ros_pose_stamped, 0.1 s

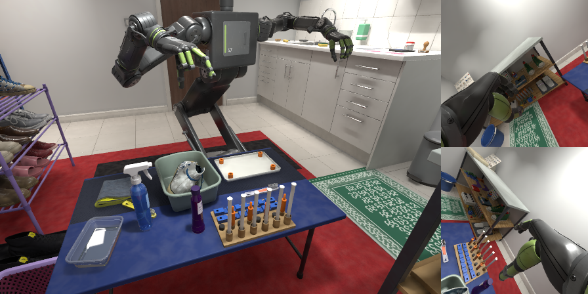R 394 -421 496, 35 13 -93, 86 35 37, 96, tips 15 -12 123, 23 106 124, 6 106 125, -10 40 66, -21 39 60. L 394 411 499, 36 -14 -92, -85 35 -39, 30, tips 15 -24 124, 21 -69 126, 4 -70 125, -13 -71 121, -27 -72 110. Base. Camera 980 -777 631, -70 54 -47, 61 79 0
right_pose: {position: {x: 0.3940, y: -0.4206, z: 0.4959}, orientation: {x: 0.548, y: 0.814, z: 0.156, w: 0.109}}
right_gripper: {position: 0.0960}
right_thumb: {thumb_x: 0.0149, thumb_y: -0.0124, thumb_z: 0.1229}
right_index: {index_x: 0.0235, index_y: 0.1057, index_z: 0.1243}
right_middle: {middle_x: 0.0060, middle_y: 0.1058, middle_z: 0.1254}
right_ring: {ring_x: -0.0101, ring_y: 0.0401, ring_z: 0.0662}
right_little: {little_x: -0.0214, little_y: 0.0388, little_z: 0.0597}
left_pose: {position: {x: 0.3936, y: 0.4114, z: 0.4987}, orientation: {x: -0.548, y: 0.813, z: -0.161, w: 0.115}}
left_gripper: {position: 0.0304}
left_thumb: {thumb_x: 0.0153, thumb_y: -0.0244, thumb_z: 0.1242}
left_index: {index_x: 0.0210, index_y: -0.0695, index_z: 0.1256}
left_middle: {middle_x: 0.0040, middle_y: -0.0701, middle_z: 0.1255}
left_ring: {ring_x: -0.0126, ring_y: -0.0707, ring_z: 0.1213}
left_little: {little_x: -0.0273, little_y: -0.0723, little_z: 0.1095}
base: {forward: 0.0000, left: 0.0000, turn_left: 0.000}

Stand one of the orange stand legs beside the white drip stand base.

right_pose: {position: {x: 0.3987, y: -0.4146, z: 0.4864}, orientation: {x: 0.546, y: 0.816, z: 0.146, w: 0.119}}
right_thumb: {thumb_x: 0.0149, thumb_y: -0.0064, thumb_z: 0.1236}
right_index: {index_x: 0.0235, index_y: 0.0987, index_z: 0.1249}
right_middle: {middle_x: 0.0060, middle_y: 0.0999, middle_z: 0.1254}
right_ring: {ring_x: -0.0102, ring_y: 0.0401, ring_z: 0.0660}
right_little: {little_x: -0.0214, little_y: 0.0386, little_z: 0.0600}
left_gripper: {position: 0.0306}
left_thumb: {thumb_x: 0.0154, thumb_y: -0.0242, thumb_z: 0.1243}
left_index: {index_x: 0.0210, index_y: -0.0697, index_z: 0.1256}
left_middle: {middle_x: 0.0040, middle_y: -0.0702, middle_z: 0.1255}
left_little: {little_x: -0.0274, little_y: -0.0724, little_z: 0.1095}
base: {forward: 0.0001, left: 0.0000, turn_left: 0.000}
